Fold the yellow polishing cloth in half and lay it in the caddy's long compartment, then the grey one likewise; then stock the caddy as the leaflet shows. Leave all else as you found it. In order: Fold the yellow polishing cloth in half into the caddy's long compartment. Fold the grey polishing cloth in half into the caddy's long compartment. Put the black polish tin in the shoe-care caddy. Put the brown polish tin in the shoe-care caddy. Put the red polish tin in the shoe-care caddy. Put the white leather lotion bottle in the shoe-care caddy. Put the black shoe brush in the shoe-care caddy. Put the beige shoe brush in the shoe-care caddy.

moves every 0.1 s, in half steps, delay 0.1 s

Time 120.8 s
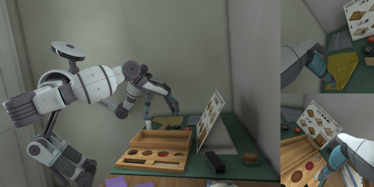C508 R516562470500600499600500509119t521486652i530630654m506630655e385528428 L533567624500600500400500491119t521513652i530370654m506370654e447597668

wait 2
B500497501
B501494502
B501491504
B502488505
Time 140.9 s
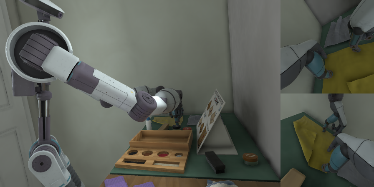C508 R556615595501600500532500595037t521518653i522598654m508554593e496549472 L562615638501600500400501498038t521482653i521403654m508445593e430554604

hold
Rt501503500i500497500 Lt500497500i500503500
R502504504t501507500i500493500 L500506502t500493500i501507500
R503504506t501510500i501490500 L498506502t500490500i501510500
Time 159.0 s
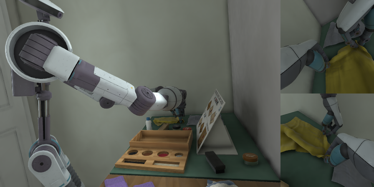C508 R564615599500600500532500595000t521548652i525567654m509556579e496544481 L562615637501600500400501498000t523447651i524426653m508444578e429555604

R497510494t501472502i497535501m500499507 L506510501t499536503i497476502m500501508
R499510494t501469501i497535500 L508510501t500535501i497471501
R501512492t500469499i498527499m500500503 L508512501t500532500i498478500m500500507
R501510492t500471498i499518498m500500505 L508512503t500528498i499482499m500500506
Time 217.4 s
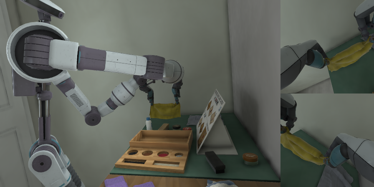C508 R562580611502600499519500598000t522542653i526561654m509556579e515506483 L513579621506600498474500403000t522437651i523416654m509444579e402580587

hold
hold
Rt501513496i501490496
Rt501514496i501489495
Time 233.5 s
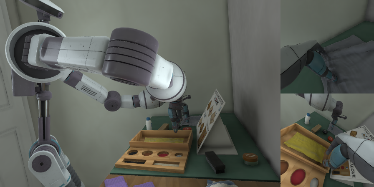C508 R536588490497600501535500594012t521535654i523581655m509554592e496496364 L577615610515599495467500406068t531501655i525380656m509446587e444557581

Lt490495500i496507501m500500496
Lt491496500i496505500m500500496
Lt491497500i496503500m500500496
L483528508t491499500i496501500m500499497
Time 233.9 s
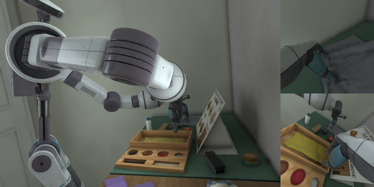C508 R536588490497600501535501594012t521535654i523581655m509554592e496496364 L576615610515599495466500406067t531501655i526383657m509446581e443558582

L475524509t491500500
L463522513i496499499m500499500
L450522516t491501499m500500502
L438522520m500500503
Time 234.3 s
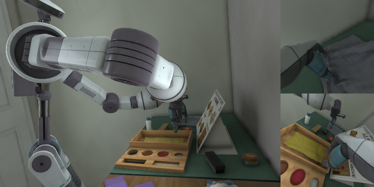C508 R536588491497600501535500594012t521535654i523581655m509554592e496496364 L571615611515599495467500406068t529502655i526382657m509445580e437561584

L428524521t493499500
L422524521t494499500
L420526522497496506500t494500500i496497499m500500502
R500502502 L420528522m500500503
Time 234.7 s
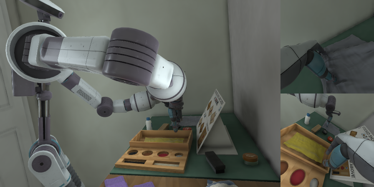C508 R536587491497600501535500594012t521535654i523581655m509554592e496496364 L559615614515599495467500406068t528503654i526383657m509445583e427567588

L420530522
L420530522m500500502
L418528524499498506500
L418530524
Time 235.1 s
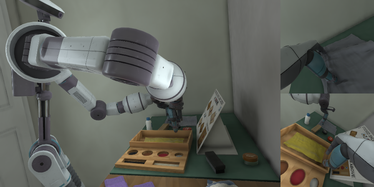C508 R536588490497600501535500594012t521535654i523581655m509554592e496496364 L543615619515599495468500405073t530504654i526377655m509445586e410574593

L418530522499496506500
L418530522
L418530522
L422530522
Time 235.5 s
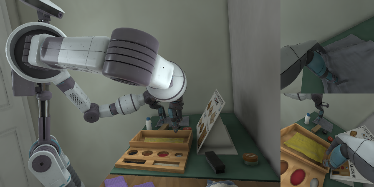C508 R536588490497600501535500594012t521535654i523581655m509554592e496496364 L528615622516599495469500405073t531505654i526377655m509445586e396577597

L430530519
L442528517
L457528513
L471526510
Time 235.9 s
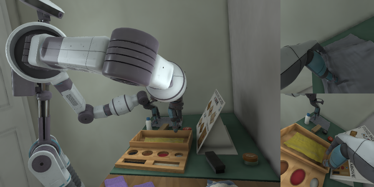C508 R536588491497600501535500594012t521535654i523581655m509554592e496496364 L518615625516599495469500405074t532505654i526376655m509445586e386578599

hold
hold
hold
L488518503
L488508503
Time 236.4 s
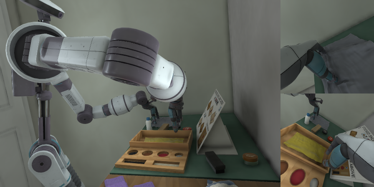C508 R536588491497600501535500594012t521535654i523581655m509554592e496496364 L517615625515599495469500405074t531505654i526376655m509445586e385578599

L490488503
L494468503
L500464502t498503499i499498499m500500507
L500476500
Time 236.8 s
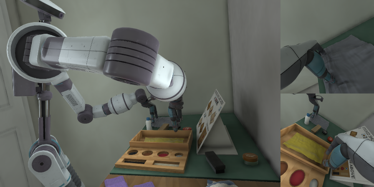C508 R537587491497600501535500594012t521535654i523581655m509554592e496496364 L516609626514599495470499405071t522504654i522380656m509445587e386577601

L498494498
Lm500500502
hold
R500500500 L500500500500500500500
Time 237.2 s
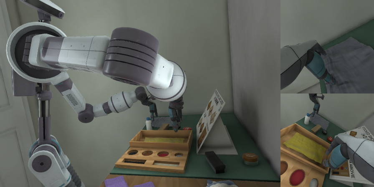C508 R537587491497600501535500594012t521535654i523581655m509554592e496496364 L516608626513599495470499405073t521507653i522382656m509445593e387577601

L500496500
L498496498
L496500498
hold
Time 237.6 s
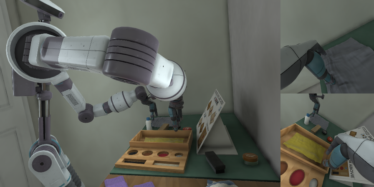C508 R537587491497600501535500594012t521535654i523581655m509554592e496496363 L516606626513599495470499405073t521507653i522382656m509446593e387577601

hold
hold
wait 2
L498506498
hold
